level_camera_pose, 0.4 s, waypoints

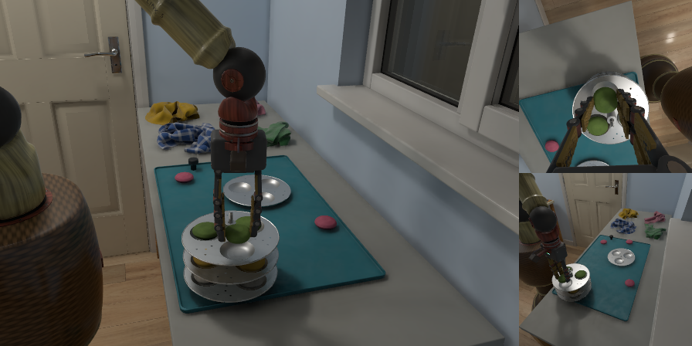R -29 446 707, -1 100 0, -100 0 -8, 45. Base. Camera 617, 1 43 90, 100 -3 0
R493611427499600500400500492045 B500500500

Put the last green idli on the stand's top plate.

R493611427500600500400500492044
